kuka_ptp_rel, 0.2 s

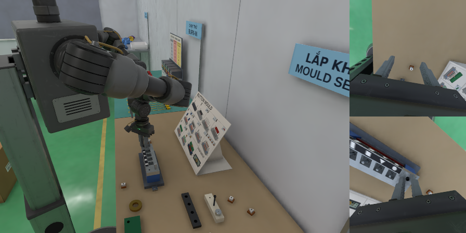R joints 64 -9 -106 86 -77 -25 163, 350 53 91, 1 0 -100, -40 92 0, 17. L joints 86 36 -124 109 -56 -14 48, 440 275 143, 0 0 -100, 93 -37 0, 68. Torso joints 913. Base. Camera -54 -774 728, 52 72 -46, 81 -59 0

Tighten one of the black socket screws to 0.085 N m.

R: PTP_REL {A1 1.56, A2 -0.51, A3 -2.57, A4 0.84, A5 2.26, A6 1.04, A7 -12.23}
